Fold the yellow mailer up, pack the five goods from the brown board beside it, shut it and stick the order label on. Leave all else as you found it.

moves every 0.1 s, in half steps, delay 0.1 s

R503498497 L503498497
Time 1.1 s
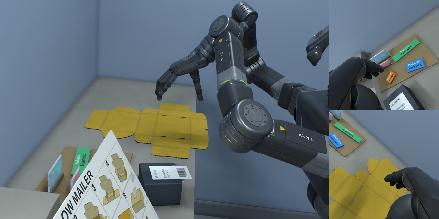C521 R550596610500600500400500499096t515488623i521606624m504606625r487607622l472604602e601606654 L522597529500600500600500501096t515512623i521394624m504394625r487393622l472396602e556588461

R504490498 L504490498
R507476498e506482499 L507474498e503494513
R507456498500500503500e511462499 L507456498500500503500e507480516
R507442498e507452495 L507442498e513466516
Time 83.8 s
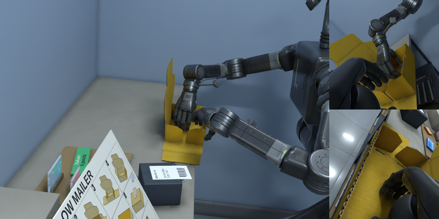C521 R539665633500600503475503403044t515516625i521575625m504576625r488578621l473580609e594623712 L550645575487585552515553417047t515484624i521423625m504422625r488422622l472420610e619628489

Ri500507501 L491560406532494505500
Rm500505501 L490558410531494507500
Ri500508501 L492540442519496505500
Rm500505501
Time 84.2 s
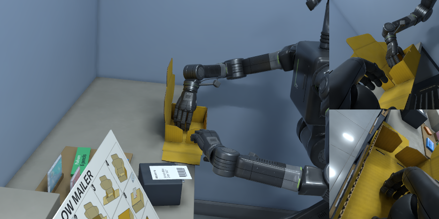C521 R539665634500600503475503403045t515516625i521575625m504577625r488578621l473580609e594623712 L549655558483571568517570431047t515484624i521423625m504422625r488422622l472420610e631636490

Ri501509501
hold
Ri501510501
hold
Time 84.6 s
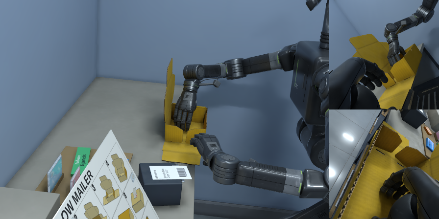C521 R539665634500600503475503403046t515516625i521576625m504578625r488578621l473580609e594623712 L548656557482570569516571432047t515484624i521423625m504422625r488422622l472420610e632637491

hold
Ri501510501 L496500502
Ri501511501
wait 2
Ri500512501 L490542510500504497500
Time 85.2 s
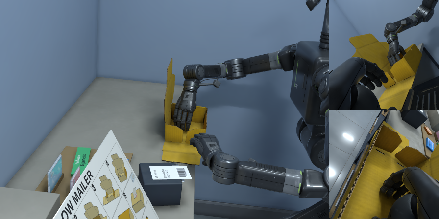C521 R539665634500600503475503403046t515516625i521576625m504578625r488578621l473580609e594623712 L548656557483571569516571431047t515484624i521423625m504422625r488422622l472420610e631637491

L482580519500506497500
L480580541
Ri501513501 L483544553500502500500
L488512560
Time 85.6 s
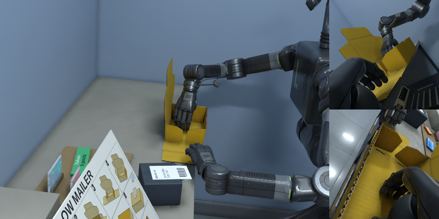C521 R539665634500600503475503403046t515516625i521576625m504579625r488578621l473580609e594623712 L545669562485570569515571431047t515484624i521423625m504422625r488422622l472420610e628644497

L493492553
Rm500502501 L494470533e490492497
Ri500513500 L496454515
L493438505
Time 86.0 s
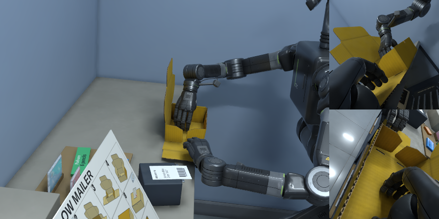C521 R539665634500600503475503403047t515516625i521577626m504579625r488578621l473580609e594623712 L544666571486571569515571431047t515484624i521423625m504422625r488422622l472420610e625646500

Rm499501501 L491428508
Ri500514500 L491416524
L491410539
L492410561e460474496
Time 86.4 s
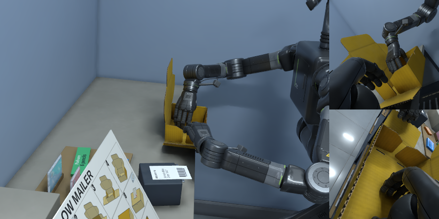C521 R539665634500600503475503403047t515516625i521577625m504579625r488578621l473580609e594623712 L543651574485571569515571431048t515485624i521423625m504422625r488422622l472420610e622642497

L489418574
Ri501513501 L490432582t500497500
Rm500501502 L492446586500500500500
Ri501512501 L494462587
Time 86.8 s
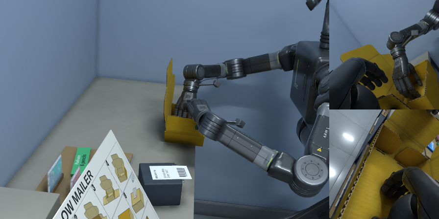C521 R539665634500600503475503403048t515516625i521579625m504578625r488578621l473580609e594623712 L542636589486571569515570431049t515486624i521423625m504422625r488422622l472420610e613638498

Rm500501501 L497474580
Ri501511500 L498486553t500497500
L500492513
L501492454
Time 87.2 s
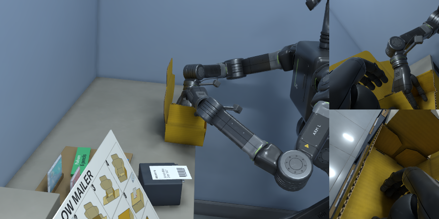C521 R539665634500600503475503403048t515516625i521579626m504578626r488578621l473580609e594623712 L541631602486571569515570430047t515484624i521423625m504422625r488422622l472420610e605638504

L500486410t500499500i500499500m500499500r500499500l500499500e539478455
Ri500509501 L495494385500498500500t500501500
L486508383t500502500i500498500m500498500r500498500l500498500
Rm500500501 L481520384501498498500
